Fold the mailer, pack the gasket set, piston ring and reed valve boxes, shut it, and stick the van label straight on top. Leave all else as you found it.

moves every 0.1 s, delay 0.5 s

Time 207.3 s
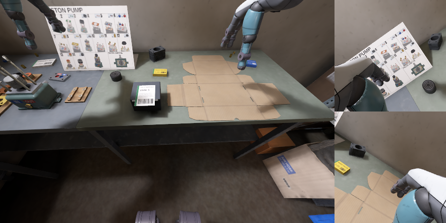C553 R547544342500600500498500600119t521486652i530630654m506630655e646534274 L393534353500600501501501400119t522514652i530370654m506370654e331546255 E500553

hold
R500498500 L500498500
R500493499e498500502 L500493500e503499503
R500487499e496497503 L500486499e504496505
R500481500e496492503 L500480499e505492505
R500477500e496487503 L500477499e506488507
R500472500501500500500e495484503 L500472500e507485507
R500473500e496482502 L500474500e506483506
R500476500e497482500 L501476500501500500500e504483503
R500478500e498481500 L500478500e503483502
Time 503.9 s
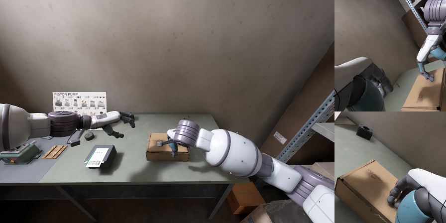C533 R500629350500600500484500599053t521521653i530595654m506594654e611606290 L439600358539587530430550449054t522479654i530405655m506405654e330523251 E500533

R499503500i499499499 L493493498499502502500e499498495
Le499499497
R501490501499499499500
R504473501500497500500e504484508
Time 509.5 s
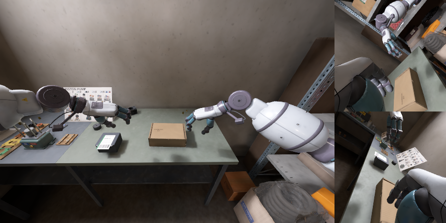C533 R533605362487598513405484527053t521521653i530594654m506595654e640584272 L434588357517589543404524489054t521479654i530405655m506405654e328526249 E500533

L502495502511512512500
L502495501511512512500
L502495501511512512500
L502495502511512512500
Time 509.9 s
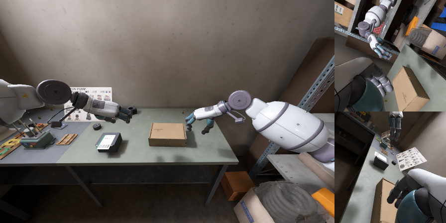C533 R533605362487598513405484527053t521521653i530594654m506595654e640584272 L435585358511583555401508507054t521479654i530405655m506405654e329527251 E500533

L501495502511512512500
L502496502511512512500
L501497501512512512500
L501499501512512512500
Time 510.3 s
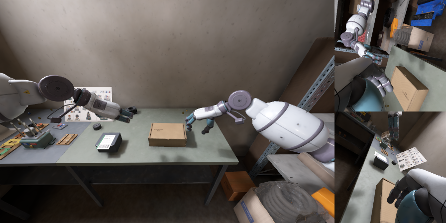C533 R533605362487598513405484527053t521521653i530594654m506595654e640584272 L436583359508575566404489524054t521479654i530405655m506405654e330525253 E500533

L501499502511511512500e502492502
L501499502511511512500
L501499502511512513500
L501500502511512513500
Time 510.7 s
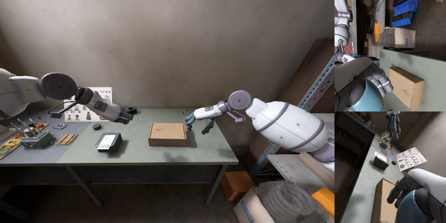C533 R533605362487598513405484527053t521521653i530594654m506595654e640584272 L436581360508565576412468536054t521479654i530405655m506405654e331523254 E500533

L501500503511512512500e501502503
L501501502511512512500e500508503
L500501502511512512500
L500501502511511513500
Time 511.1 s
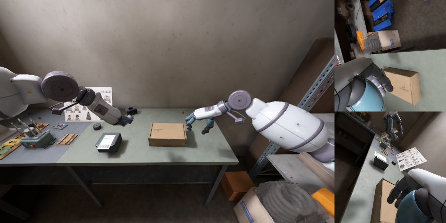C533 R533605362487598513405484527053t521521653i530594654m506595654e640584272 L436580362511554584426448543054t521479654i530405655m506405654e331521255 E500533

L501501503511511512500
L501502503511511513500
L501502503511512513500
L500503503511512513500
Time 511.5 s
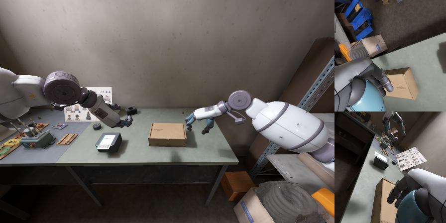C533 R533605362487598513405484527053t521521653i530594654m506595654e640584272 L437579363518543589444430545054t521479654i530405655m506405654e332523256 E500533

L500503503511511512500
L500503503511511512500
L500503502511511513500
L500503503511511513500e499498499
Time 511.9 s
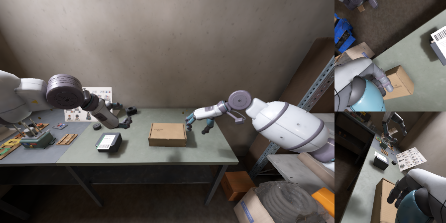C533 R533605362487598513405484527053t521521653i530594654m506595654e640584272 L438579364526532591465415540054t521479654i530405655m506405654e332523257 E500533

L500502503511510512500
L500501502507507507500
L500501500502503503500
hold
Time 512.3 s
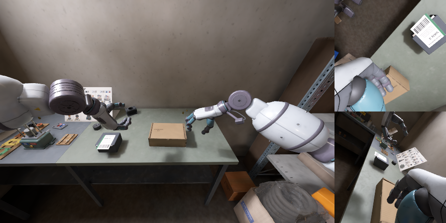C533 R533605362487598513405484527053t521521653i530594654m506595654e640584272 L438580365536523590487405530054t521479654i530405655m506405654e332524257 E500533

hold
hold
Lt500501500i500499500m500501500
Lt499508501i498490502m500511496
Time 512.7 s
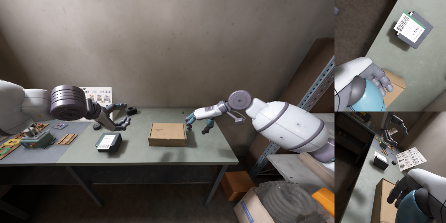C533 R533605362487598513405484527053t521521653i530594654m506595654e640584272 L438581366542519589500402521054t521479654i530405655m506405654e332524256 E500533

Lt499520501i495478501m501530476
Lt500529499i493474499m502538451
Lt501525498i494476496m501525452
Lt501517497m501510466
hold
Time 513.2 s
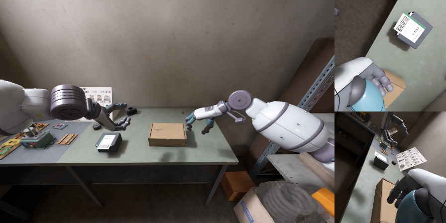C533 R533605362487598513405484527053t521521653i530594654m506595654e640584272 L439581366542519589500402521056t521481654i529402655m506408653e332524256 E500533

Lm501501492
Lt500501500
L494505496t500492501i500503501
L483513488t500488502i500506502
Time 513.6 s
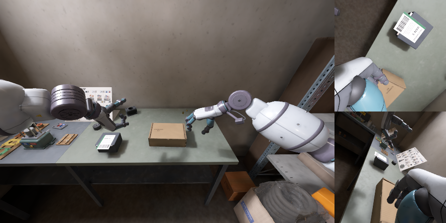C533 R533605362487598513405484527053t521521653i530594654m506595654e640584272 L439581366542519589500402521083t521511653i522372653m508444600e332524257 E500533

L473521481t500487502i500510502
L469523479t500490501i500511501e482530462
L469522479t500494500i500511500
L471523479500499500500i500510500
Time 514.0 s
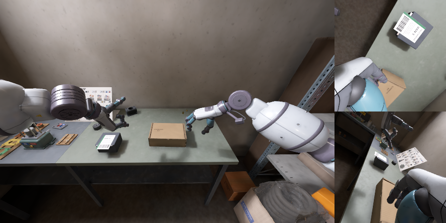C533 R533605362487598513405484527053t521521653i530594654m506595654e640584272 L438581366542519589500402521085t521513652i522371653m509445593e331524256 E500533

L472522480i500510499
L472523480t500500498i500510500
L471522480t500496499i500510500
L470523480t500492499i500511500
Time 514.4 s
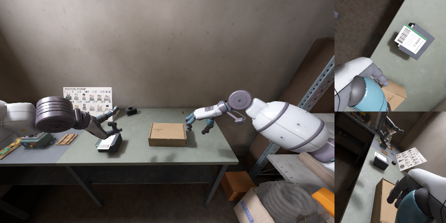C533 R533605362487598513405484527053t521521653i530594654m506595654e641584272 L427590358542519589500402521064t522499655i522385655m509445593e325535242 E500533

L470523480t500490500i500511500
L471523480t499489500i500511500
L473525481t500489500i501511500
L476530484500499500500t500489500i501507500
